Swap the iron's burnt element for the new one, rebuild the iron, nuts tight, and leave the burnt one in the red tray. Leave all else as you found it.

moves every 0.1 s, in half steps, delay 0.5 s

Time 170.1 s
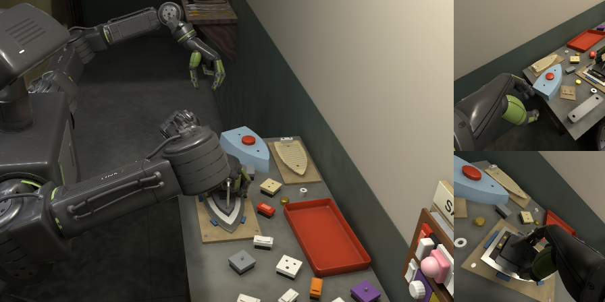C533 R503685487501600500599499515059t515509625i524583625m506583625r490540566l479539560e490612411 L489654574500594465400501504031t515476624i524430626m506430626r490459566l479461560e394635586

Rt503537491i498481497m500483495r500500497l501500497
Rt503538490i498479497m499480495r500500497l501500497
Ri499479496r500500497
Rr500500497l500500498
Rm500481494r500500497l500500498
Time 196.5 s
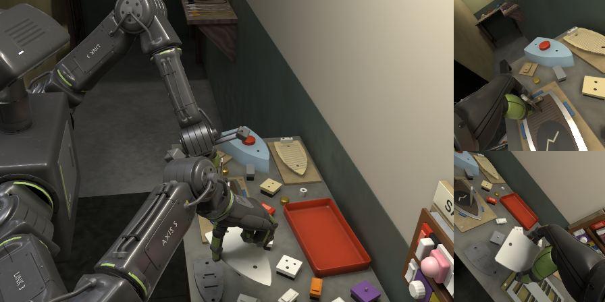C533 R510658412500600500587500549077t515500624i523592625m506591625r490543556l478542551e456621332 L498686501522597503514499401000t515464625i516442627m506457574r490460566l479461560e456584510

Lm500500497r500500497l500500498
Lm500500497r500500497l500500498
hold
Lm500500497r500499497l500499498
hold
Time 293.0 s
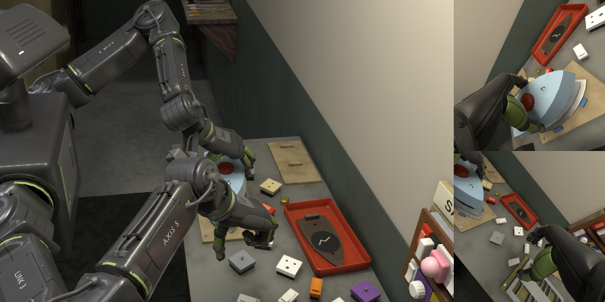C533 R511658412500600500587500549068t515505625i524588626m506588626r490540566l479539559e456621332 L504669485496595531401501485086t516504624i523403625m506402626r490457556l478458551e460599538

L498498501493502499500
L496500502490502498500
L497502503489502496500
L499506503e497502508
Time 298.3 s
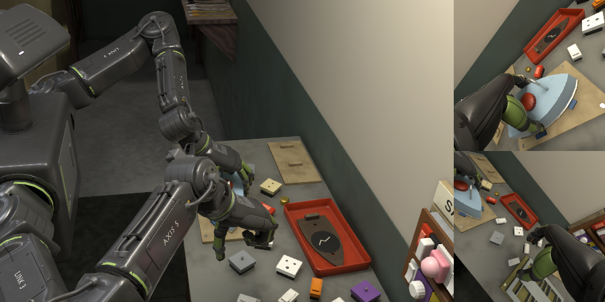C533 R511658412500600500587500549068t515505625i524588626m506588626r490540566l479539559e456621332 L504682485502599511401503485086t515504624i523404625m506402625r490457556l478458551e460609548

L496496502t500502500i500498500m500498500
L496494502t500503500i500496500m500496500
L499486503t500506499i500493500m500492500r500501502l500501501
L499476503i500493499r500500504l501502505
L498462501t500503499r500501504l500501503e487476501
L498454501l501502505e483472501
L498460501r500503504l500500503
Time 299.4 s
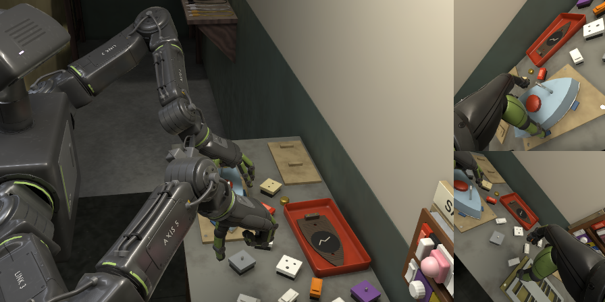C533 R511658412500600500587500549068t515505625i524588626m506588626r490540566l479539559e456621332 L504674485502599510401503485096t515512623i524394624m506394625r490458560l478460555e457605548

Ll501500501
hold
Ll501501501
hold
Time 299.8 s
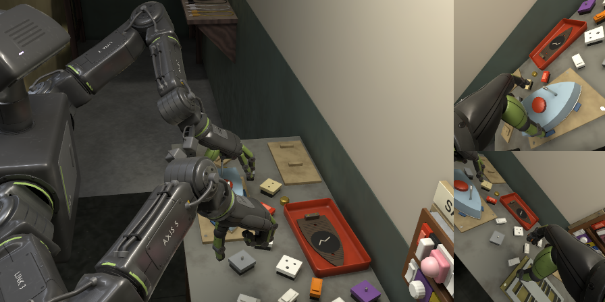C533 R511658412500600500587500549068t515505625i524588626m506588626r490540566l479539559e456621332 L504671485502599510401503485096t515512623i524394624m506394625r490460565l478460558e456603548

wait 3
L497484503t500484502i500511501m500511500
L498470505t500482502i500512501m500512500
L493452514t500485501i500513500m500512500
L484440529498500501500t500489500i500511500m500512500
L473450553496500500500t500488500i500512500m500512500
L463468575496500500500t500493500i500512500m500512500e431504572
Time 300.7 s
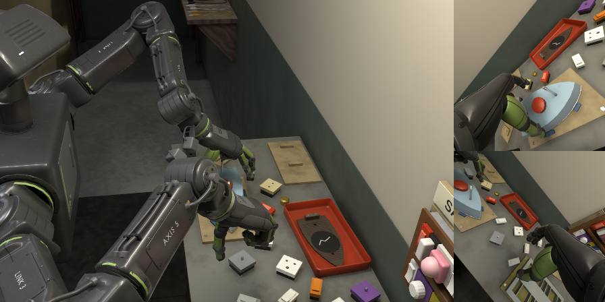C533 R511658412500600500587500549068t515505625i524588626m506588626r490540566l479539559e456621332 L504670485502599510401503485096t515509623i523397625m506396625r490460566l479461560e455603549

L456486589496500500500t500495500i500505500m500506500e419518579
L454496594494500501500t500497500i500505500m500505500e409536581
L454498599495500502500m500504500
L452498600496500502500i500502500m500502500
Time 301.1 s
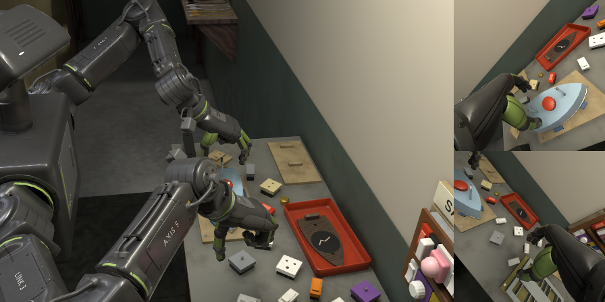C533 R511658412500600500587500549068t515505625i524588626m506588626r490540566l479539559e456621332 L501659492502600509401503485061t515490625i523414625m506413625r490460566l479461560e447600556

L451502598496498502500t501488498i500507499m500507498r500499498l500499498
L454506594496498500500t500495499i500503499m500503499r500500499l500500499
L463524580496500500500t500502500i500499500m500500501r500500501l500500501
L471546563496500502500m500497501r500500501l500500501
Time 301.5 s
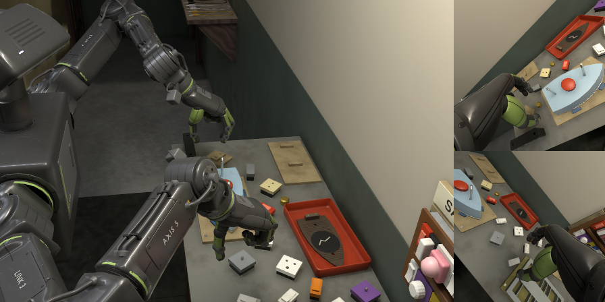C533 R511658412500600500587500549068t515505625i524588626m506588626r490540566l479539559e456621332 L493658509502600505401502485048t515485625i523422625m506421625r490460566l479461560e433605569

L482564538
L490570517
L498558505
L500536500
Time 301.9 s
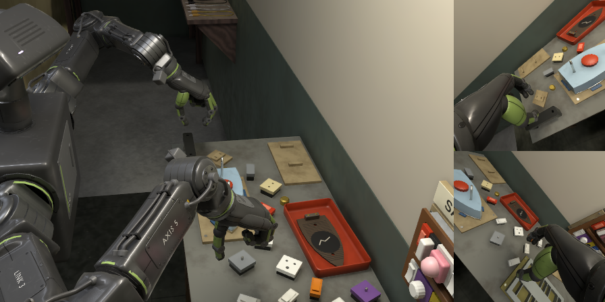C533 R511658412500600500587500549068t515505625i524588626m506588626r490540566l479539559e456621332 L483659531502600502401502484036t515477624i523427625m506426624r490460565l479461558e410620583

L499516498
hold
hold
hold
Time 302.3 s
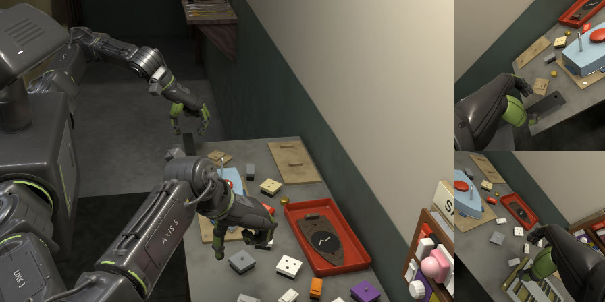C533 R510658412500600500587500549068t515505625i524588626m506588626r490540566l479539559e456621332 L479673538500600500401500484045t515483624i523423625m506423625r490460566l479461559e398633586

hold
hold
L502498499
hold
L502500499
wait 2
L499510498
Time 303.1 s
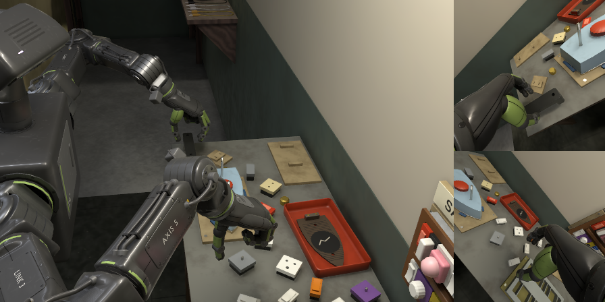C533 R510658412500600500587500549068t515505625i524588626m506588626r490540566l479539559e456621332 L480677538500600501401501484045t515483624i523423625m506423625r490460566l479461559e398634586

L497522497
L496528495
L497526497
L499516498
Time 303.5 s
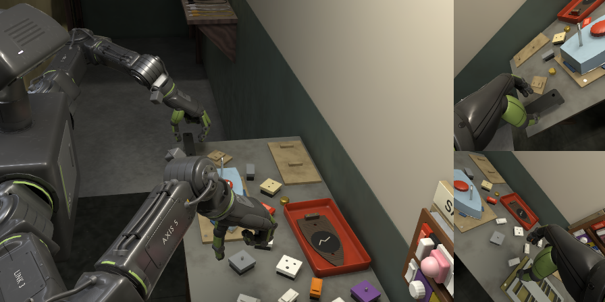C533 R511658412500600500587500549068t515505625i524588626m506588626r490540566l479539559e456621332 L480677538500600501401500484045t515483624i523423625m506423625r490460566l479461559e398634586

L499504498
hold
hold
Lt500494500i500505500m500505500
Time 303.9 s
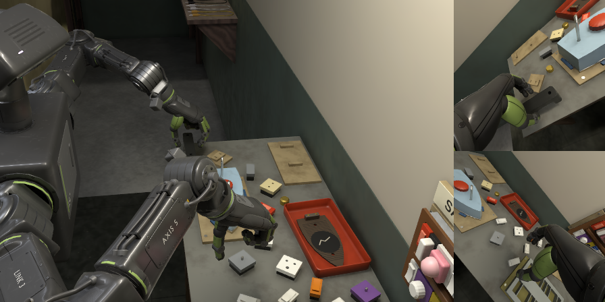C533 R510658412500600500587500549068t515505625i524588626m506588626r490540566l479539559e456621332 L480683538500600501401500484045t515483624i523423625m506423625r490460566l479461559e398635586

hold
Lt500494500m500505500
Lt500496500i500504500m500505500
Lt500496500i500504500m500505500
Lt500496500i500504500m500505500
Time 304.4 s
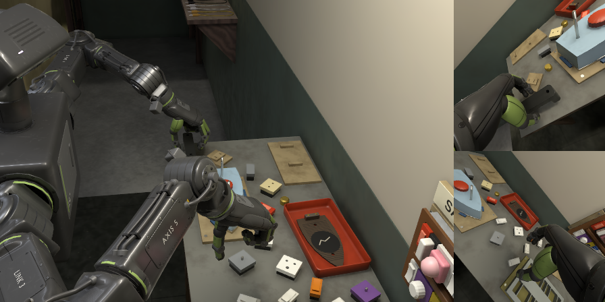C533 R510658412500600500587500549068t515505625i524588626m506588626r490540566l479539559e456621332 L479683538500600501401500484043t515482624i523424625m506424625r490460566l479461559e398635586

Lt500496500i500504500m500505500
Lt500496500i500504500m500505500
Lt500501500i500505500m500499500
Lt500495499i500501500m500502499
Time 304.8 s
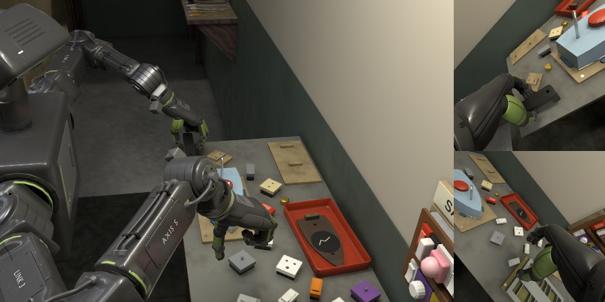C533 R511658412500600500587500549068t515505625i524588626m506588626r490540566l479539559e456621332 L480683538500600501401501484031t515476624i523430625m506430625r490460566l479461559e398635586

Lt501486496i499504498m500506497r500500498l500500498
Lt502478493i499507497m499510496r500500497
Lt502478493i499509497m499511496r500500497l501500497
Li499510497r500500497
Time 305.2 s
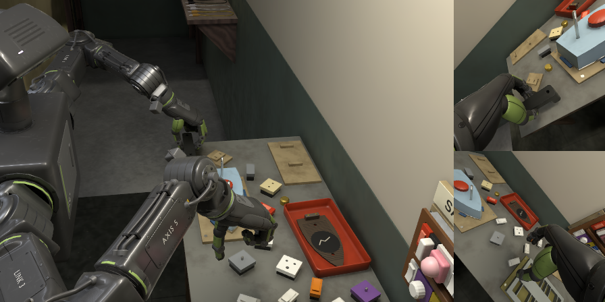C533 R510658412500600500587500549068t515505625i524588626m506588626r490540566l479539559e456621332 L480683538500600501401501484025t515474625i524434626m506434626r490460566l479461559e398635586

Lr500500497l501499498
Lr500500497l501499498
Lr500500497l500500498
Ll500500498
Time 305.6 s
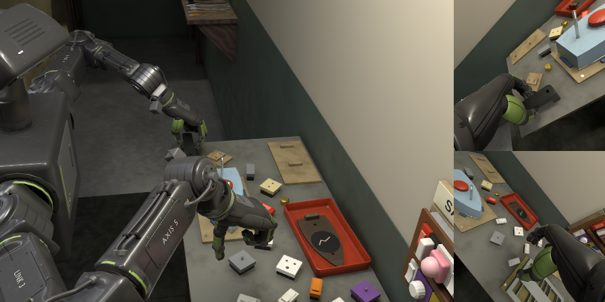C533 R511658412500600500587500549068t515505625i524588626m506588626r490540566l479539559e456621332 L480683538500600501401500484022t516472624i523434625m506434625r490460563l479461557e398635586

Lr500499497l500500498
hold
Ll500499498
hold
Lr500499499
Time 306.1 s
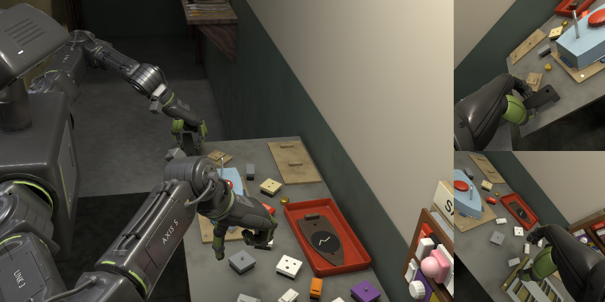C533 R511658412500600500587500549068t515505625i524588626m506588626r490540566l479539559e456621332 L480683538500600501401500484022t516472624i524434625m506435625r490460559l479460553e398635586

L500496500
L500486500
L500470500t501480493r499499499l500499500
L500444500
L500420500
L499402498e504470500
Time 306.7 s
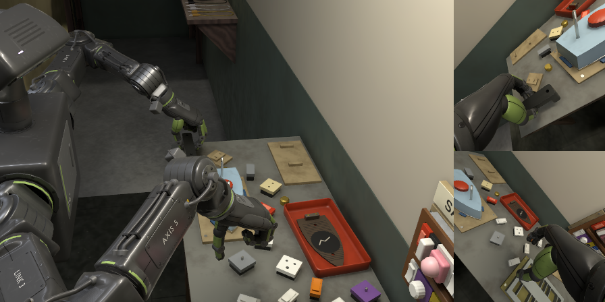C533 R511658412500600500587500549068t515505625i524588626m506588626r490540566l479539559e456621332 L479683538500600501401500484022t516472624i524434625m506435625r490459557l478459551e398635586

L500396496500502500500e512462497
L508402483e528454494
L516418467498500501500e543442488
L527446442e558430479
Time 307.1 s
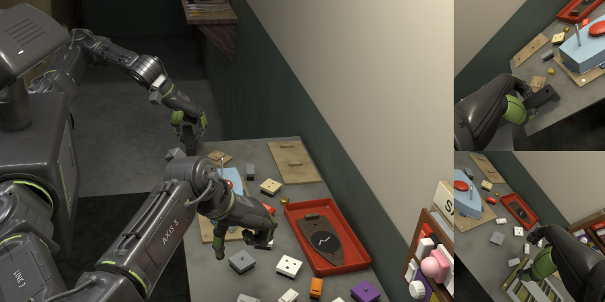C533 R511658412500600500587500549068t515505625i524588626m506588626r490540566l479539559e456621332 L479672538501600500401501484022t515472624i524434625m506434625r490458556l478458551e398633586

L538470422e576426469
L543488409e586426458
L545496404500498500500e590430447
L545498404e591440438
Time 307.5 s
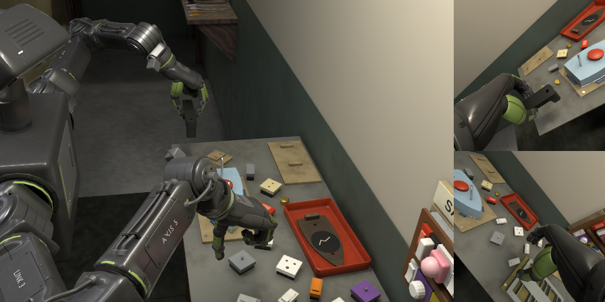C533 R510658412500600500587500549068t515505625i524588626m506588626r490540566l479539559e456621332 L481651534501600500401501485022t515472624i524434625m506434625r490458556l478458551e404623584

L545498404e588448431
L545496404e583454424
L542498407e575464423
L534502424e560478432
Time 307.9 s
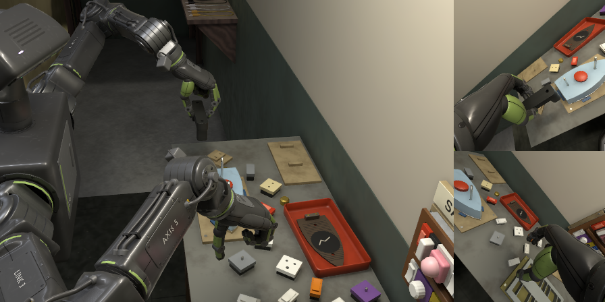C533 R511658412500600500587500549068t515505625i524588626m506588626r490540566l479539559e456621332 L490647514500600500401500484022t515472624i524434625m506434625r490458556l478458551e422606575

L525506443
L514512468
L503518488
L498514501
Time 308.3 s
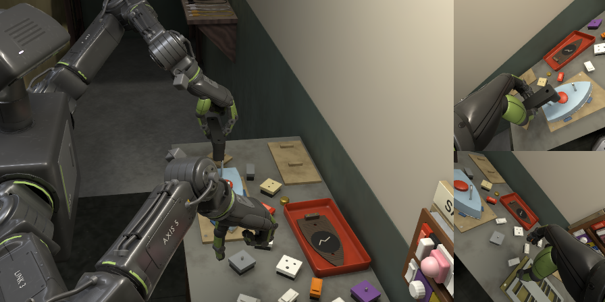C533 R511658412500600500587500549068t515505625i524588626m506588626r490540566l479539559e456621332 L499647495500600500401500484022t515472624i524434625m506434625r490458556l478458551e437598563

hold
hold
Lt500480494r500499500
hold
